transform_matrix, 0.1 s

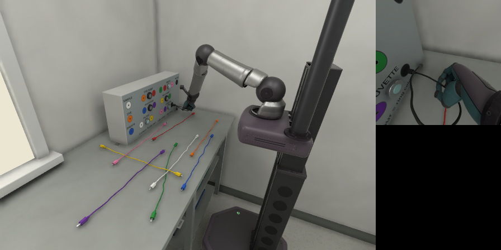R 630 -368 896, 55 7 -83, -7 -99 -12, 0, tips 17 43 107, 19 51 108, 7 45 63, -10 43 56, -22 42 51. Base. Camera 74 862 1455, 34 -82 -45, -92 -40 4
matrix: 0.834 -0.065 0.548 0.630 -0.121 -0.991 0.066 -0.368 0.538 -0.121 -0.834 0.896; gripper: 0.000; thumb: 0.017 0.043 0.107; index: 0.019 0.051 0.108; middle: 0.007 0.045 0.063; ring: -0.010 0.043 0.056; little: -0.022 0.042 0.051
base: 0.000 0.000 0.000

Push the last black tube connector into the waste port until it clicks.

matrix: 0.823 -0.134 0.552 0.603 -0.216 -0.973 0.086 -0.336 0.526 -0.190 -0.829 0.913; thumb: 0.023 0.071 0.081; index: 0.026 0.025 0.082; ring: -0.010 0.044 0.055; little: -0.021 0.041 0.051
